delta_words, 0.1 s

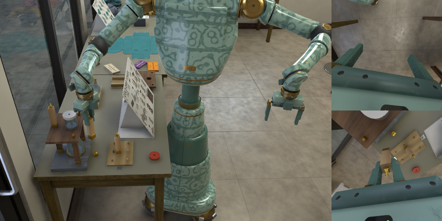R -302 799 1040, 2 100 -1, 43 0 90, 23. L 504 760 1027, 0 100 0, 98 0 -20, 110. Base. Camera 1051, 2 58 82, 100 -3 0

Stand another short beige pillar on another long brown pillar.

R left 27 up 34 near 8 ccw 15 close 23
